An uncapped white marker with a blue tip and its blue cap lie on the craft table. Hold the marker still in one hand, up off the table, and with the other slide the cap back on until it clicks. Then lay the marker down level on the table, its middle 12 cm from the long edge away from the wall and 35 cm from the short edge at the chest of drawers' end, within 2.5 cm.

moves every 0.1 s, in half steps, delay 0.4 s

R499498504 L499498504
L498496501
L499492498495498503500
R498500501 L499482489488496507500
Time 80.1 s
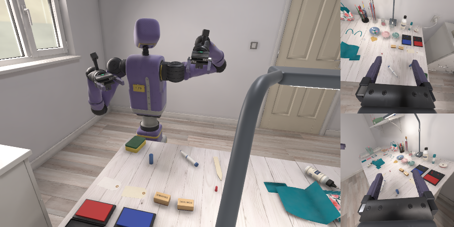C525 R446552422567507426426512434068e406598480 L526536427482550415402499520068e565542505

L498468483481494509500
L496456476476494514500
L493444471468494520500
L491432471460498525500e503500482
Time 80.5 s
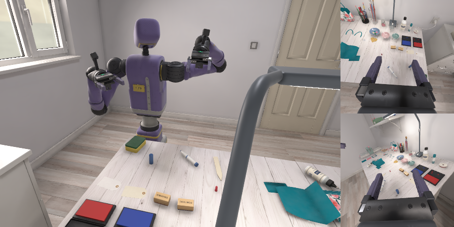C525 R446551423567507426426512434068e406598479 L526535426482547414402497519068e565541504

L484420473455502528500e505498483
L477412479451508530500e503498474
L465406491448518532500e503500472
L455406505447530529500e503504472
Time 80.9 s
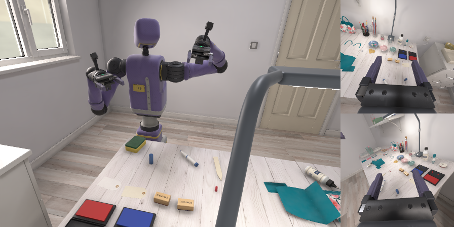C525 R446552422567507426426512434068e406598480 L526525420481527405402488516068e566542501

L443414518450540526500e502502469
L432426532453550521500e503504466
L420446545460560512500e502506461
L413472556471568499500e501508459
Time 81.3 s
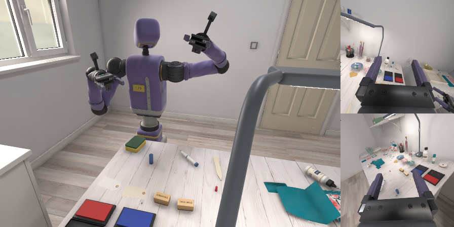C525 R446552422567507426426512434068e406598480 L520506415471486405409475532068e566541496

L410504559483570485500e501512457
L412536557493568473500e497510456
L419572549507562456500e495508455
L433598536521552445500e495510457
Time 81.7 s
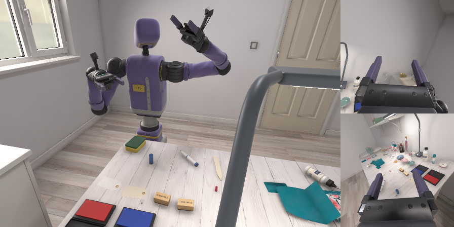C525 R446552422567507426426512434068e406598480 L505493422442455432433480571068e567542490

L452622516531536436500e493512457
L476638496537518429500e490516458
L502642476542498428500e490516460
L523638459544478429500e487518461
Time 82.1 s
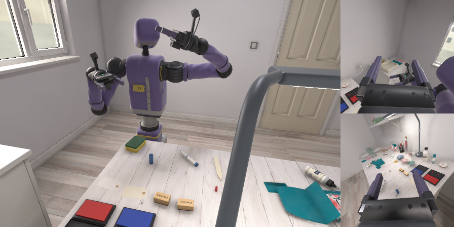C525 R446552422567507426426512434068e406598479 L487503433409473469471491595068e566543481

L545626446543460433500
L561610440537446437500
L575592437531436444500
L582572439525428453500
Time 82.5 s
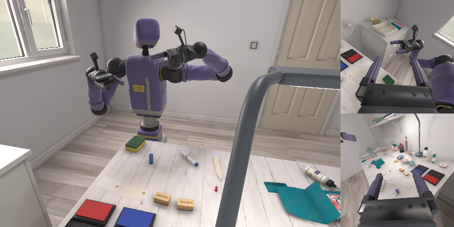C525 R446552422567507426426512434068e406598479 L484533430407529478470476593068e565546473

L587554446518424461500e483518469
L584538456513424468500e487520472
L578524465507428475500e486516474
L569514473501434480500e486512476
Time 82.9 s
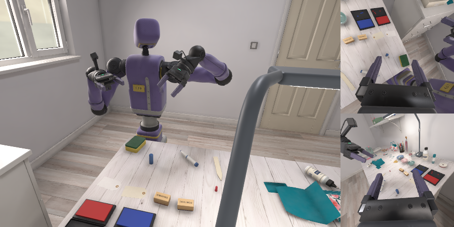C525 R446552422567507426426512434068e406598480 L498556416443572460426476563068e563549467

L558508482498442483500e487512478
L548502490495450486500e490510483
L537498493494462490500e493510488
L526498496495472495500e494508490
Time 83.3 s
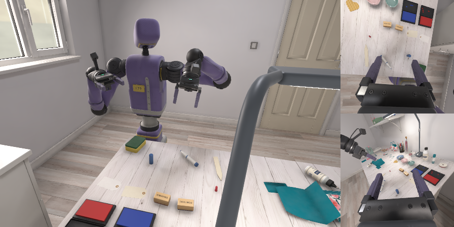C525 R446552422567507426426512434068e406598480 L516564406486584447401491512068e560551462

L514498502497484497500
L503496503499494498500
hold
hold
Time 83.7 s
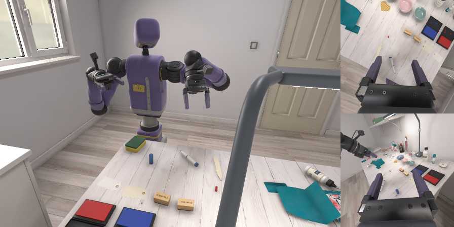C525 R446552422567507426426512434068e406598480 L526565403512583445402499478068e559553460

hold
hold
hold
L497498505
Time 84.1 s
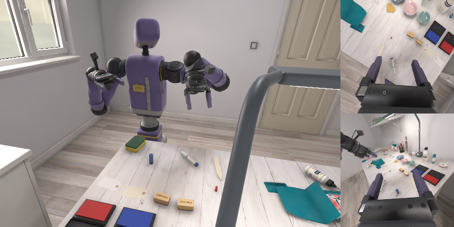C525 R446552422567507426426512434068e406598480 L527564403515582445404500473068e558553459

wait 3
R511516499507502506476 L498508508500498500472
R526536495513502512500 L497520512502496501500
R536552491520502518500 L498532516506494502500
R540562488525504521500 L495542517505492503500
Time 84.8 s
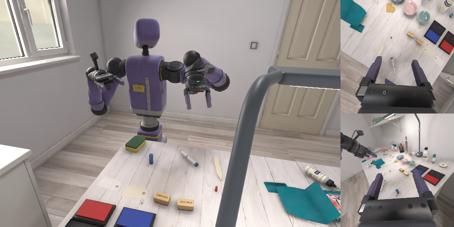C525 R446552422567507426426512434068e406598480 L527564403515582445404500473068e558553459

R542564488527504524500 L495550519507490504500
R542564490529504524500 L494556521509490504500
R542564490529504524500 L494558523509490504500
R542566490527504524500 L496558524507490504500
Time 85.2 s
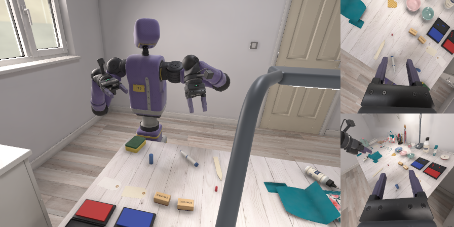C525 R453561420564523427424512437044e407599478 L527570405516584448405500470040e559554460

R539566492527504524500 L494558523508490502500
R537564491529504524500 L494558521510490503500
R537566491529504524500e517476465 L494558521509490504500
R537566493527504524500e508466463 L495558519509490504500
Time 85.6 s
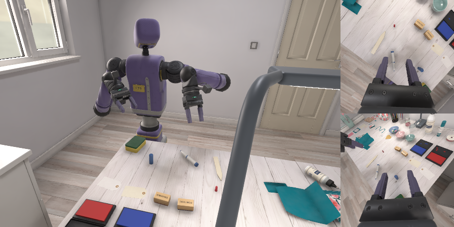C525 R463575417556549433420510441044e412597474 L526583409518587454407499462040e561555464

R535566495527504524500e512464462 L495558519507490504500
R533566494529504524500e520462462 L495556517507490504500
R528568495529506524500e530466466 L496552515507490504500
R526568496527504524500e536470472 L497548512507490504500
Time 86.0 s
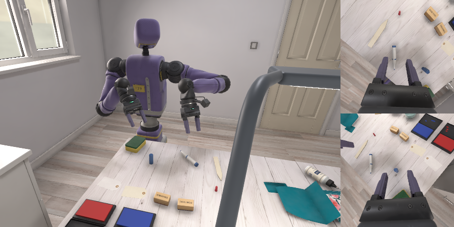C525 R473592414541573445416507446044e418592466 L525598414519591462411499454040e561558465

R516560500522502518500e532474480 L497538510506494502500
R508546502517504513500e526484488 L496526507504496501500
R503524505511502507500
R499506504503500503500 L499502502
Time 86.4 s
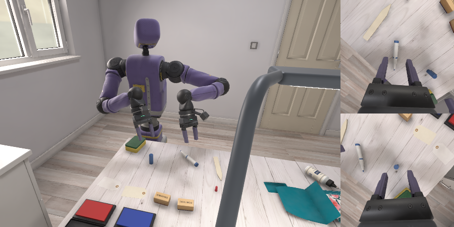C525 R479606412526588459414502450044e422587460 L524609416519593468415499448040e560561465

L499498502
hold
hold
hold
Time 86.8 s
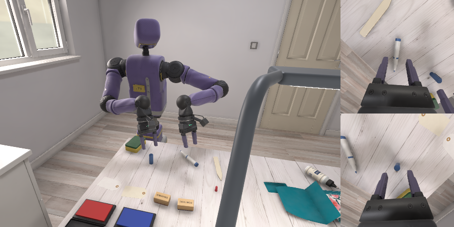C525 R481614412517594469413500451044e427584458 L524614417519594471416500446040e560563464

R499498504
L500496500
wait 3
R500514500 L497518503501500502500
R503532495 L497540505503500503500
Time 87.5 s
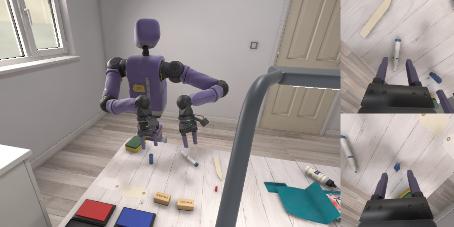C525 R481614412517594469413500451044e427583458 L524614417519594471416500446040e560563464

R504544493 L498554506505500503500
R504548493 L499560504505500503500
R503542497 L499554504503502503500
R501530498 L499540504
R499522502 L499524504500500500500
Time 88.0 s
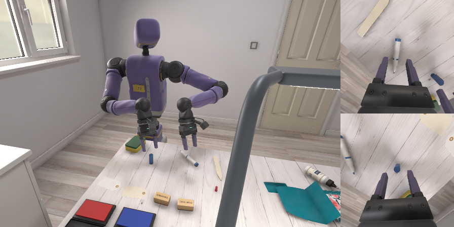C525 R481618411517594469413500451044e428584458 L524618417518594472416500446040e559565464

R499514502 L499514504
R499506502 L497506503
hold
R497498503 L499498502
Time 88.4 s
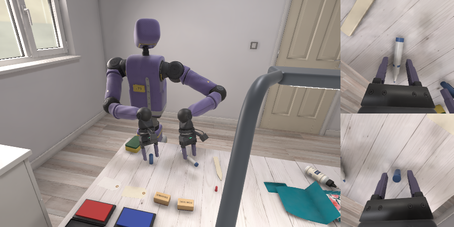C525 R482627410517594469413500451044e430586460 L524630417515596475416500446040e558570464

R497496503500500500460 L499498502500500500460
R497498503500500500460
R498498501498500499460
R499498502498500499469
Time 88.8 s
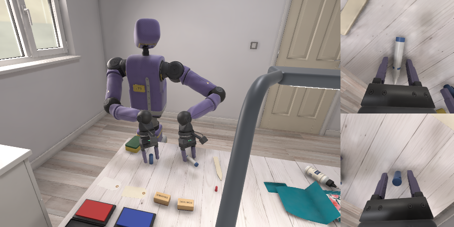C525 R483629410517594469413500451044e430587460 L524633417516596475416500446040e557571464

R499498504500500500500
hold
hold
hold
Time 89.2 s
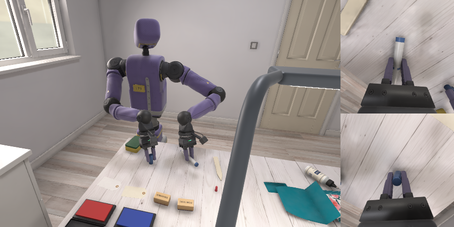C525 R482629410517593469413500451017e430587460 L524633417516596475416500446016e557571464

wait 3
R497480503499500498500 L498482501
R497460503496500493500 L496464501501498502500
R497450503491500485500 L490456499508492508500
R495448505487500478500 L483454493513486514500
R495446505482500473500 L476454489518484517500
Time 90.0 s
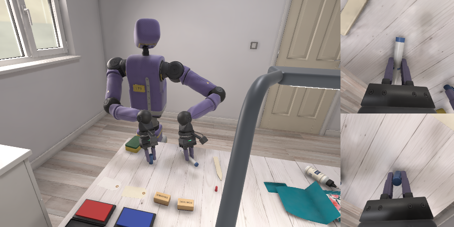C525 R482629410517593469413500451017e430587460 L524632417516596475416500446016e557571464

R492444506480500468500 L469456485520484520500
R492442508480500466500 L463460482520482520500
R490440508480500466500 L460464479520482520500
R488440507480500468500 L457470476520482520500
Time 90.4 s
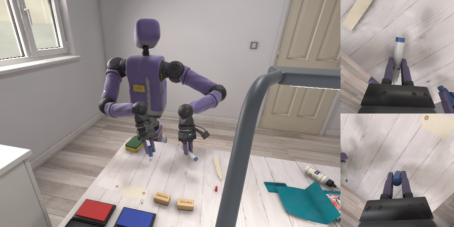C525 R482618410529588461413507451017e424587460 L522623416510598483420498440016e557568463

R488440507480500468500 L455474474519482522500
R487440509480500466500 L456476472519482522500
R487440509480498466500 L455478474518482519500
R487442509479498470500e472504521 L457480476516482517500
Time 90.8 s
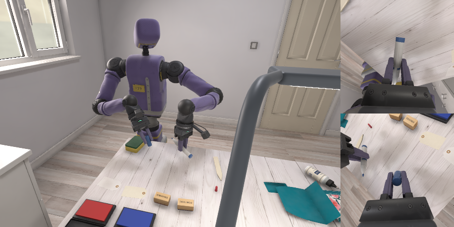C525 R480605411549571449416521449017e414591465 L514614411496600499429496429016e552570456

R490450506482500473500 L461484477514484516500
R502468501487500478500 L468490481511488513500
R509486496490500485500 L477492486508492508500
R507494498494500492500 L487494494
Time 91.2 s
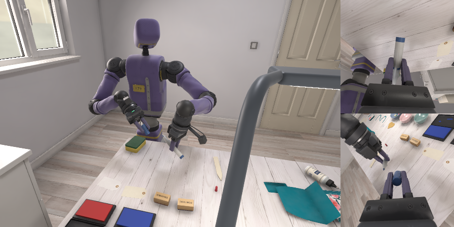C525 R477592412563549440423532445017e407593471 L504610404479597513440498420016e543572448

hold
hold
L499498504499500502500
hold
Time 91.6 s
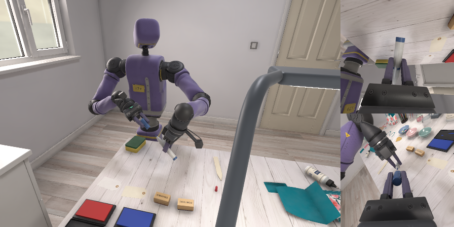C525 R478587412569534436428537441017e406595474 L498608400470593519447500415016e535572442

hold
hold
hold
hold
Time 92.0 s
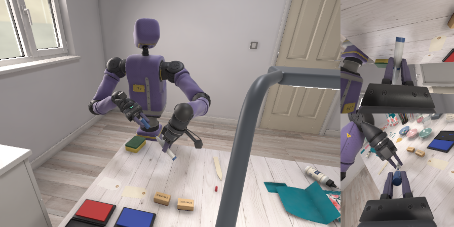C525 R478587412569534436428537441017e406595475 L498608400469593519447499415016e535572442

L498498506
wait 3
R509508498499500498500
R518518494499500496500
R525522490
R529524485499500498500
